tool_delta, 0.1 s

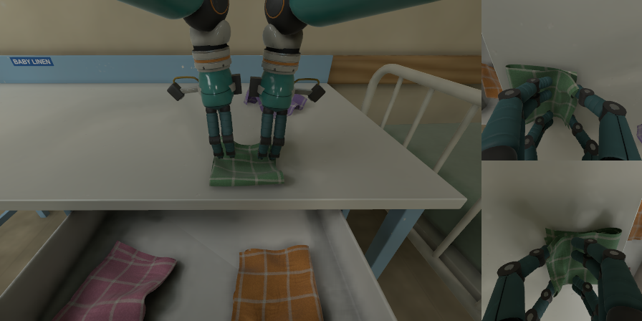R 52 227 383, -8 100 -1, 0 -1 -100, 29, tips 0 -24 146, 12 22 146, -12 22 147. L -29 222 381, 10 100 0, 0 0 100, 29, tips 0 24 146, 12 -22 147, -12 -23 146. Base. Head 0 34. Camera 1058, 0 56 83, 100 0 0

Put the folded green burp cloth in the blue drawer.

R499498485500500500505t500498500i500503500m500502500 L498502485500500500505t500502500i500498500m500498500
